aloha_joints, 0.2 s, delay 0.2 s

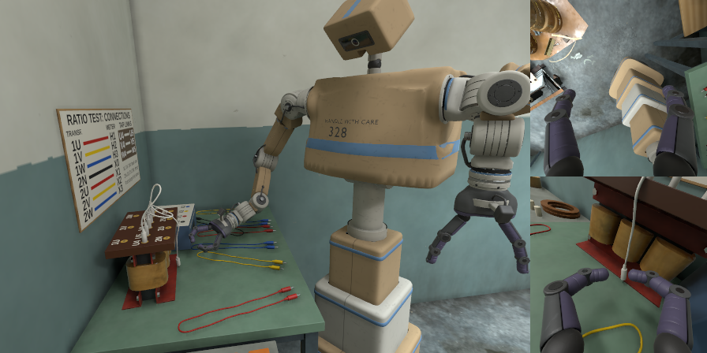R joints -9 43 -45 81 43 3 123, 411 -419 78, 97 -2 -24, 5 -96 28, 25, tips 0 -21 130, 0 21 131. L joints 120 56 -128 141 -69 1 -72, 251 331 236, 0 0 -100, 47 -88 0, 126, tips 0 75 146, 0 -74 147. Torso joints 584. Base. Camera 880 400 531, -69 -69 -23, -70 71 -3
[2.096, 0.972, -2.239, 2.462, -1.210, 0.009, -1.254, 1.00, 0.000, 0.075, 0.146, 0.000, -0.074, 0.147, -0.166, 0.752, -0.779, 1.406, 0.750, 0.055, 2.148, 0.20, 0.000, -0.021, 0.130, 0.000, 0.021, 0.131, 0.584, 0.000, 0.000, 0.000]

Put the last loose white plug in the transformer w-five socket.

[2.095, 0.972, -2.239, 2.463, -1.209, 0.008, -1.253, 1.00, 0.000, 0.075, 0.146, 0.000, -0.074, 0.147, -0.102, 0.544, -0.712, 1.298, 0.798, -0.153, 2.092, 0.20, 0.000, -0.021, 0.130, 0.000, 0.021, 0.131, 0.584, 0.000, 0.000, 0.000]
